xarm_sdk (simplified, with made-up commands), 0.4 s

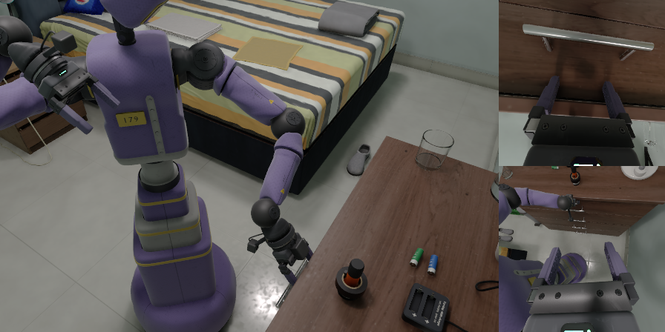R 276 -49 502, 39 64 -66, 85 -53 0, 68. L 426 318 110, 44 44 -78, -71 71 0, 68. Camera 857 94 873, -72 15 -68, 21 98 0
right.set_servo_cartesian([276.2, -49.0, 502.3, -179.7, -48.4, 57.8])
right.set_gripper_position(850)
left.set_servo_cartesian([425.6, 318.4, 110.4, -179.9, 38.7, -135.0])
left.set_gripper_position(850)

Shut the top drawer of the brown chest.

right.set_servo_cartesian([278.2, -45.2, 502.0, -179.7, -48.3, 57.8])
left.set_servo_cartesian([394.4, 289.2, 131.4, -180.0, 39.8, -134.9])
